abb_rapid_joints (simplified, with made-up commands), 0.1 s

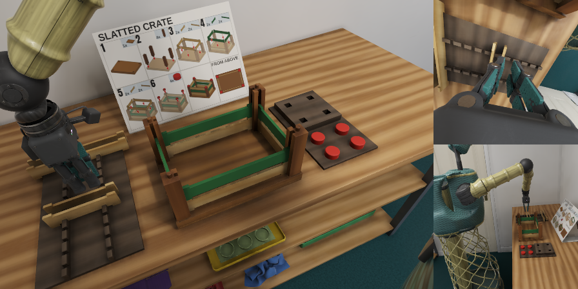R joints 110 -3 50 90 115 52 2, 680 201 935, -1 -1 -100, -97 26 0, 16. Torso joints 754. Base. Camera 213 162 1361, 60 -37 -71, -60 -79 -9
MoveAbsJ [109.7,-3.1,49.8,90.5,115.4,51.9,2.2], v10, fine, tool0;
g_MoveTo 16.2;
Set_torso [754.4];
Set_base [0.0,0.0,0.0];

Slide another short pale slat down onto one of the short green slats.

MoveAbsJ [106.4,-5.5,49.0,86.4,114.1,51.0,2.1], v300, fine, tool0;
Set_base [0.1,0.0,0.0];
